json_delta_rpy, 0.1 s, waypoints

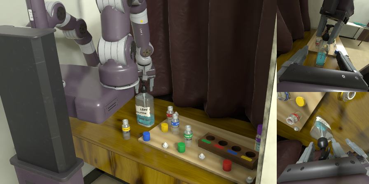R 411 -89 183, 22 18 -96, -64 77 0, 56. L 424 -10 166, -15 -96 -25, -99 15 0, 94. Base. Camera -734 -704 770, 79 44 -42, 46 -88 -6

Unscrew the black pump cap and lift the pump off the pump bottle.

{"right": {"position": {"x": 0.2, "y": -0.3, "z": 10.6}, "rotation": {"roll": 0.1, "pitch": 0.1, "yaw": -0.4}}, "left": {"position": {"x": 0.3, "y": 0.2, "z": -0.2}, "rotation": {"roll": -0.2, "pitch": 0.1, "yaw": 0.2}}, "base": {"forward": -0.2, "left": -0.3, "turn_left": 0.0}}
